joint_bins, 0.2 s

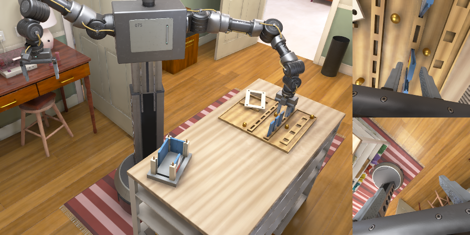R joints -2 127 3 123 -68 31 130, 344 -506 446, 0 0 -100, 0 -100 0, 110. L joints 78 78 -113 71 -56 8 33, 359 699 106, 0 0 -100, 80 60 0, 35. Torso joints 911. Base. Camera 1608 -226 1141, -77 19 -61, 22 98 3

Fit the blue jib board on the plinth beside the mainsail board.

129 128 128 128 128 128 128 255 122 126 127 125 135 130 129 82 128 128 128 128
